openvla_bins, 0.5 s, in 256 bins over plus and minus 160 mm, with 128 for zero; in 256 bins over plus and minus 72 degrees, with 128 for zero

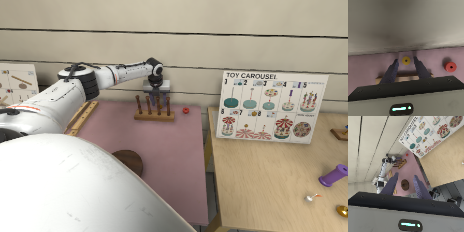R 312 -38 189, -45 6 89, 47 86 18, 54. L -84 -71 842, 0 52 85, 100 2 -2, 54. Base. Head 41 43. Camera 1376, 0 -73 -69

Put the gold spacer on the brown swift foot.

128 128 128 128 128 128 107 128 135 137 128 128 128 108 128 128 128 128 128
